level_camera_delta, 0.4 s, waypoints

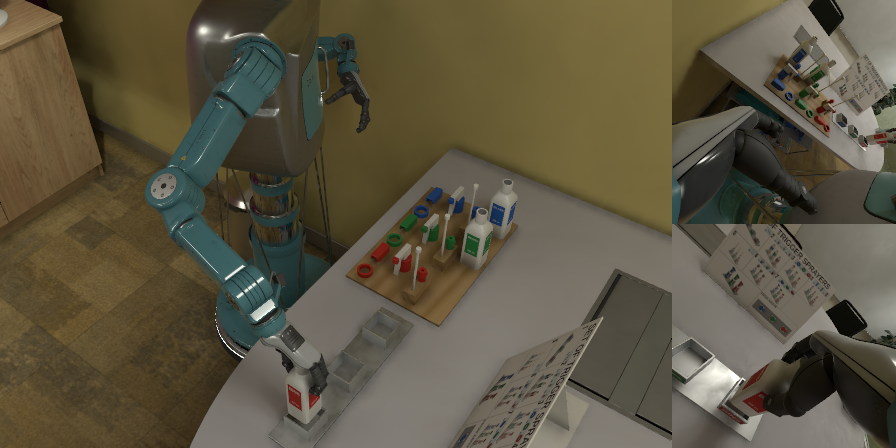R -70 1109 742, 0 100 0, 80 0 -60, 46, tips 15 15 124, 21 76 125, 4 77 125. L 17 1097 1598, -46 22 -86, -77 -58 27, 96, tips 15 12 123, 21 -106 124, 4 -106 125. Base. Camera 1281, -1 69 72, 100 1 0

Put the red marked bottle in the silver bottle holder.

R500503499500499500485t502524495i500484497m500491498 L500500499 B500500500
